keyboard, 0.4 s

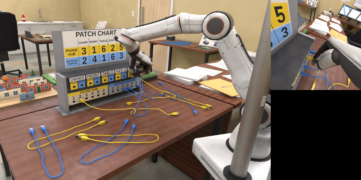R 7 361 1194, -20 95 23, 77 0 64, 0, tips 21 56 176, 23 78 178, 9 61 101, -14 57 90, -30 56 81. Base. Camera 508, 1 36 93, 100 -2 0

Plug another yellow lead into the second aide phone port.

> a4 r2 w3 thumb 1 1 -1 index 1 -2 -2 middle 0 1 -7 ring 0 1 -6 little -1 1 -4
